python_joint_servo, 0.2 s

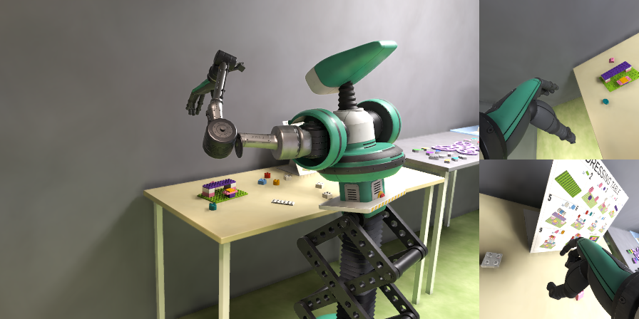R joints 23 38 11 101 11 -91 43, 517 -505 848, 1 0 -100, 62 -79 1, 44, tips 15 6 120, 14 88 121, 7 43 74, -9 40 66, -21 39 60. L joints 98 60 -45 110 76 -105 41, 489 263 1164, 0 0 -100, -100 0 0, 96, tips 15 12 123, 21 -106 124, 4 -106 125, -13 -107 122, -28 -104 102. Torso joints 203. Base. Camera -744 1449 1428, 65 -72 -25, -74 -67 2
right.servo_j([0.397, 0.664, 0.184, 1.760, 0.189, -1.593, 0.749])
right.gripper.move(0.044)
right.move_thumb(0.015, 0.006, 0.120)
right.move_index(0.014, 0.088, 0.121)
right.move_middle(0.007, 0.043, 0.074)
right.move_ring(-0.009, 0.040, 0.066)
right.move_little(-0.021, 0.039, 0.060)
left.servo_j([1.710, 1.047, -0.783, 1.923, 1.321, -1.841, 0.709])
left.gripper.move(0.096)
left.move_thumb(0.015, 0.012, 0.123)
left.move_index(0.021, -0.106, 0.124)
left.move_middle(0.004, -0.106, 0.125)
left.move_ring(-0.013, -0.107, 0.122)
left.move_little(-0.028, -0.104, 0.102)
torso.move(0.203)
base.move(0.000, 0.000, 0.000)

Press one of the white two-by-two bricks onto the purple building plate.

right.servo_j([0.397, 0.665, 0.185, 1.758, 0.190, -1.592, 0.749])
right.move_little(-0.021, 0.039, 0.059)
left.servo_j([1.711, 1.045, -0.784, 1.925, 1.320, -1.842, 0.712])
base.move(0.018, 0.015, -0.092)
